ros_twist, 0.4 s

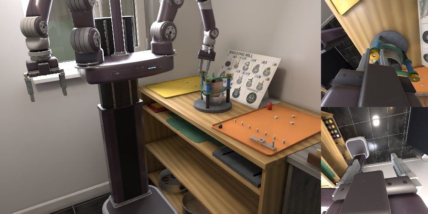R 272 -390 300, 0 0 -100, 0 -100 0, 94. L -2 475 193, -9 -18 -98, 59 78 -19, 28. Base. Camera 1229 -448 572, -83 42 -36, 47 88 -5

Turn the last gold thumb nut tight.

right_twist: {linear: {x: -0.001, y: 0.000, z: 0.000}, angular: {x: 0.00, y: 0.00, z: 0.00}}
right_gripper: {position: 0.094}
left_twist: {linear: {x: 0.000, y: -0.001, z: 0.000}, angular: {x: -0.16, y: -0.34, z: -1.99}}
left_gripper: {position: 0.000}
cmd_vel: {linear: {x: 0.000, y: 0.000}, angular: {z: 0.000}}
